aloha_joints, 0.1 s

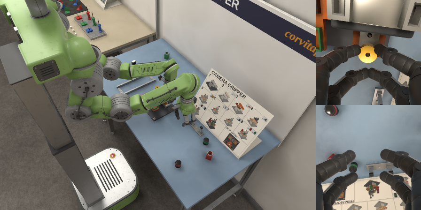R joints 24 -25 89 52 112 157 4, 435 -355 223, 0 0 -100, 10 99 0, 34, tips 18 -25 147, 18 25 147, -18 25 147, -18 -24 146. L joints -37 29 18 54 135 126 -1, 509 -124 103, 0 0 -100, 99 11 0, 16, tips 21 14 146, 18 -18 146, -18 -4 143, -18 6 143. Torso joints 831. Base. Camera -49 -881 1174, 34 54 -77, 84 -55 -1
[-0.649, 0.508, 0.314, 0.943, 2.355, 2.207, -0.022, 0.13, 0.021, 0.014, 0.146, 0.018, -0.018, 0.146, -0.018, -0.004, 0.143, -0.018, 0.006, 0.143, 0.422, -0.433, 1.548, 0.911, 1.962, 2.733, 0.074, 0.27, 0.018, -0.025, 0.147, 0.018, 0.025, 0.147, -0.018, 0.025, 0.147, -0.018, -0.024, 0.146, 0.831, 0.000, 0.000, 0.000]

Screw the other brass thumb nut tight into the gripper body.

[-0.657, 0.500, 0.333, 0.933, 2.363, 2.209, -0.170, 0.00, 0.018, -0.009, 0.134, 0.020, 0.014, 0.129, -0.018, 0.019, 0.129, -0.018, -0.017, 0.129, 0.425, -0.431, 1.547, 0.910, 1.964, 2.732, 0.073, 0.27, 0.017, -0.026, 0.147, 0.018, 0.025, 0.147, -0.018, 0.025, 0.146, -0.018, -0.024, 0.146, 0.831, 0.000, 0.000, -0.001]
